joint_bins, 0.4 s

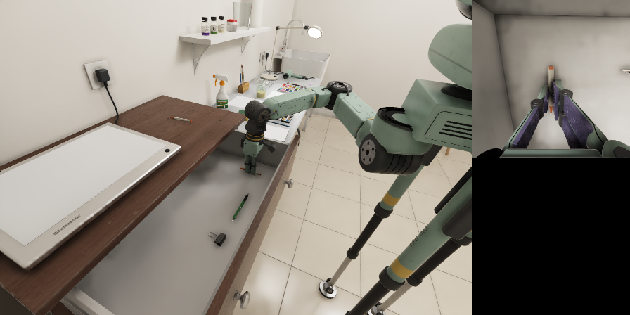R joints 68 95 -90 125 -87 87 -124, 620 -40 20, 0 0 -100, -1 100 0, 7. Torso joints 605. Camera 407 608 566, 32 -74 -59, -90 -43 4

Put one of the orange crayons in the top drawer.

128 128 128 128 128 128 128 63 128
